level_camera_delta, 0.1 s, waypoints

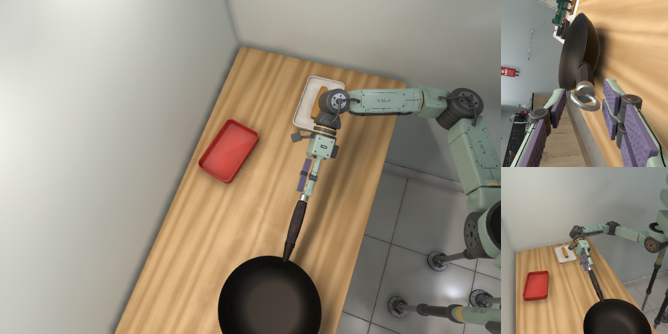R 12 974 280, -34 35 -87, -17 89 42, 44. Base. Camera 1117, -14 93 34, 99 15 0

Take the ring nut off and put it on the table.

R500500499480520449499 B499500500
